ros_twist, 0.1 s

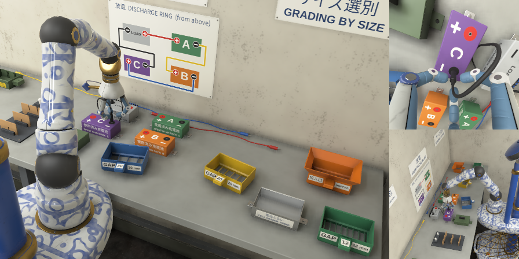R 488 109 923, 0 1 -100, 99 -16 -1, 26, tips 0 -21 132, 18 10 133, -18 10 133. Base. Camera -572 -617 1690, 79 30 -54, 39 -92 6

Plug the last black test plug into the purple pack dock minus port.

twist: {linear: {x: -0.008, y: 0.012, z: 0.030}, angular: {x: -0.02, y: -0.09, z: 0.00}}
gripper: {position: 0.017}
thumb: {thumb_x: 0.000, thumb_y: 0.000, thumb_z: 0.000}
index: {index_x: 0.000, index_y: 0.000, index_z: 0.000}
middle: {middle_x: 0.000, middle_y: 0.000, middle_z: 0.000}
cmd_vel: {linear: {x: 0.000, y: 0.000}, angular: {z: 0.00}}
